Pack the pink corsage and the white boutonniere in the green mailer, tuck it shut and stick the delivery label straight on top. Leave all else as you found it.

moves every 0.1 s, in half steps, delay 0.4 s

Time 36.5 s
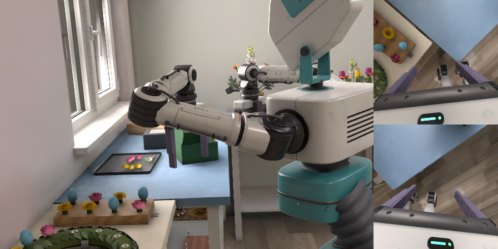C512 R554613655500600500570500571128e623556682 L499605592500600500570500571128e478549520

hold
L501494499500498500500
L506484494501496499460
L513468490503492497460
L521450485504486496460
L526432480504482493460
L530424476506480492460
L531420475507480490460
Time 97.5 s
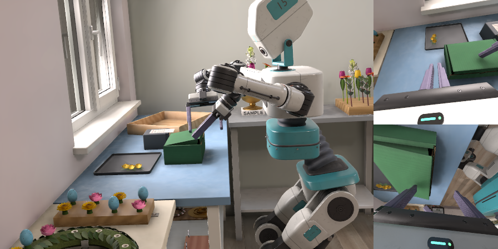C512 R515613730500579438600494493123e559560831 L501609690428570503504499600013e529546618

hold
hold
hold
hold
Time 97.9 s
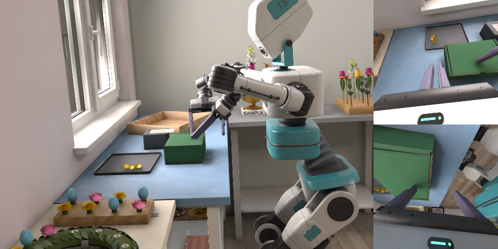C512 R516618729500578438600494493123e560562832 L502609690428569503504499600013e529546618

R499500502504500499500
R496492505508502503500
R492476512512504513500
R486462523516506520500
R479456535519508524500
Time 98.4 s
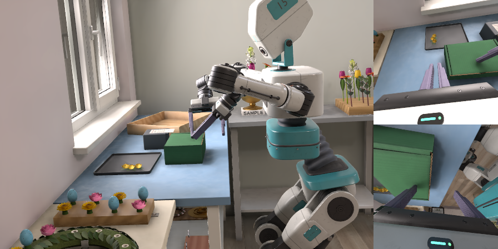C512 R516618730500578438600495493123e560562832 L502609690428569503504500600013e529546618

R473456546520508526500
R468456556522508527500e527470507
R464458568523508525460e529474508
R459462575525508526460
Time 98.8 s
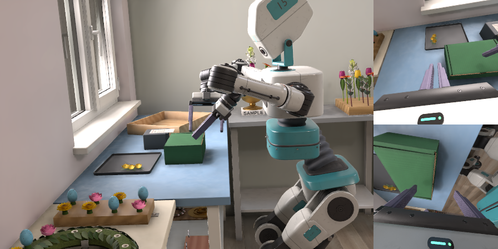C512 R514612733488584447599507489123e562558832 L502609690428569503504499600013e529546618

R453468581524508528460
R449482586522508527460
R448498588522508527460
R450520582522510529460
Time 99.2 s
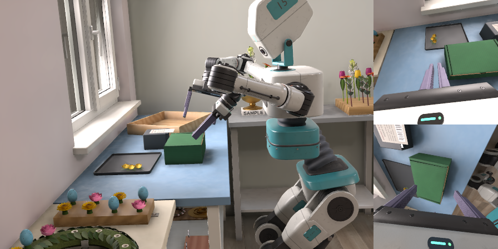C512 R506603747468587463595529486123e568552834 L501609690428569503504499600013e529545618

R455538575522510529466
R463548563520508528500
R473550552520508528500
R482546540520508528500e513522507
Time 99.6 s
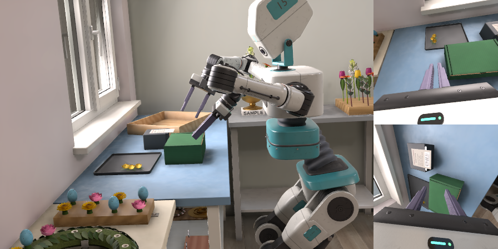C512 R495600766447583481585551488049e574554838 L502609690428570503504499600013e529546618

R488540530519506526500
R493526519512504519500
R499514510507504511500
R499506504504502506500
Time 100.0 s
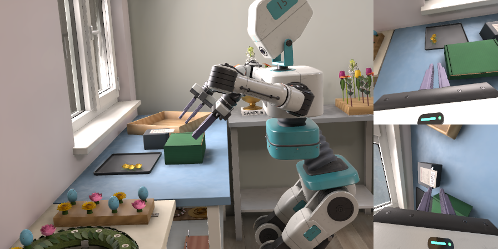C512 R487611779430571496571570492026e580562841 L502609690428570503504499600013e529546618

hold
R499500502
hold
R497500501
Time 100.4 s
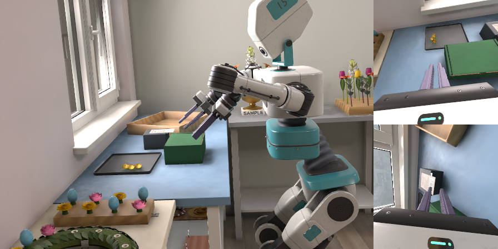C512 R486616783422562504562578496026e581565842 L501609690428570503504499600013e529546618

R492510499
R483520500
R472526501
R463526502
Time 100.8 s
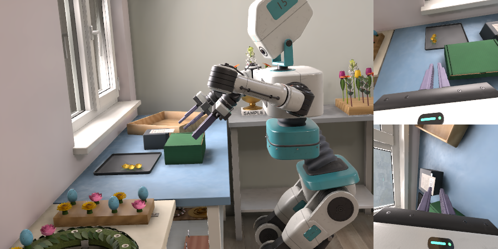C512 R486616783421562505561579496026e581565842 L501609690428569503504499600013e529546618

R463516502
R466504501
R472500501
R478498501500498500474
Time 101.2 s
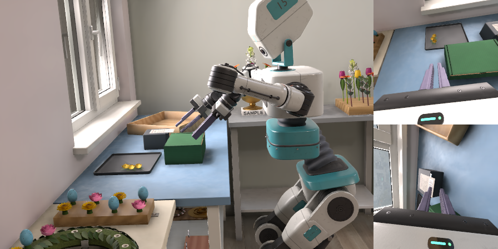C512 R481621783421562505562579496026e578565841 L502609690428569503504500600013e529546618

R487496502
R496492501500500500500
R500490500
R500492500
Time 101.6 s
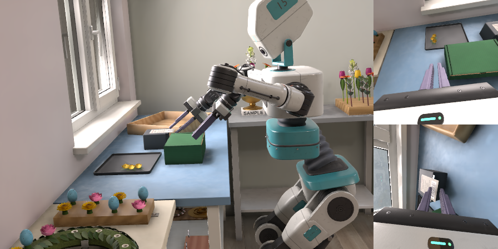C512 R474622784421562504562579496026e572565839 L501609690428569503504500600013e529546618

R507508498e497492497
R509506499
hold
R507504498
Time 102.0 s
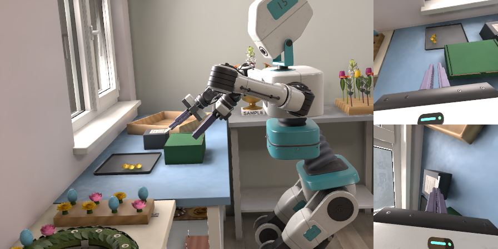C512 R472618784420560504560580497000e572564839 L502609690428569503504499600013e529545618

R506496500
R506484500
R504466499
R504458499
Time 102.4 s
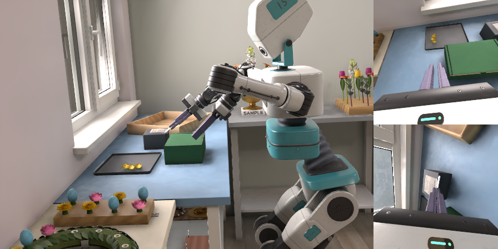C512 R473618784421561504561579497000e572563839 L502609690428569503504499600013e529546618

R509458499
R506454500
R504456499
R504456499
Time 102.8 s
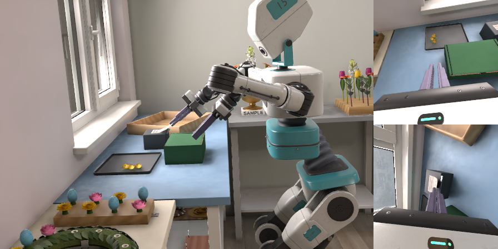C512 R473613784421562504562579497000e573562839 L501609690428570503504500600013e529546618

R504464499
R502476501
R502488501e504488499
R500496500e501492498
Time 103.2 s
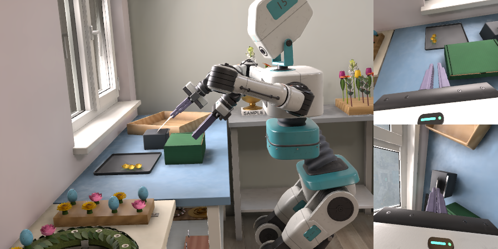C512 R475603784422562504562579497000e575560839 L501609690428569503504499600013e529546618

hold
hold
R504490495501498498500 L499502502499504497487
R507476486501494496500 L499502504495508496500
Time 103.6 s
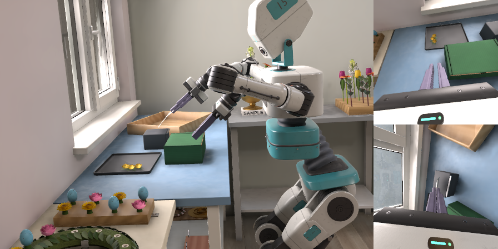C512 R476598784422562504562579497000e576557839 L502609690428570503504500600013e529546618

R513464475501484492500 L495500509492514493500
R518460468500476487500 L493500514489522488500
R516462465499472485500 L491500514488526485500
R514470465499470485500 L490500516488528485500
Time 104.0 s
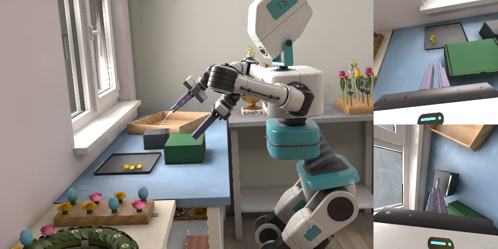C512 R476597783422563503563578498000e576557839 L501609690429570504506500600013e529546617

R514478467498468487500 L492502518488530485500
R514484467498466489500 L492502516489532488500
R513488469497466490500 L492500516491532488500
R512490472496466492500 L490500516491532488500
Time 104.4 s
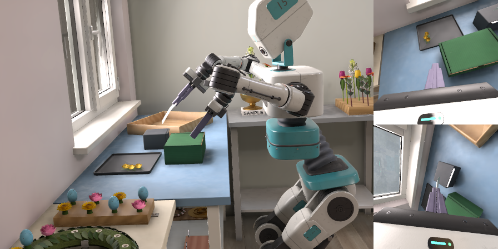C512 R480588776429570490569571510000e576554838 L500609693437577509523508597000e530546614

R511492474496464494500e497496497 L490500518491534488500
R509494474495464496500 L492500518493534489500
R509494474494466498500 L492500516495534490500e501504496
R510498476494466498500 L492500516494534492500
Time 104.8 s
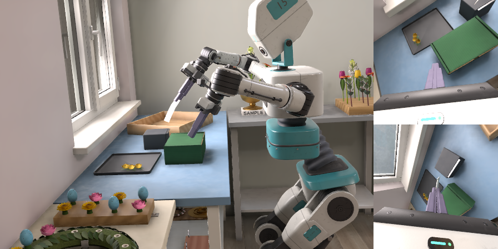C512 R483585768440575471570566527000e576553838 L498609697448584516547512588000e532547611

R510498478496464501500 L492500516496534492500
R510500478495464502500 L492500516499534491500
R510504476492466504500 L490498516500536494500
R511506474492466506500 L492498516500536494500
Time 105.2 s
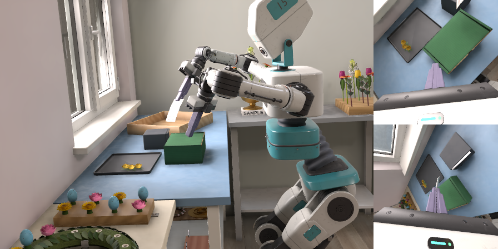C512 R485583763453575454563565542000e575553838 L496609701461589524569511572000e532548610

R511508474491466507500 L492500516500534494500
R510512472488468509500 L492500516501534496500
R509516467488470511500 L492498516503536497500
R511520463485470512500 L492498516506536496500e490516511
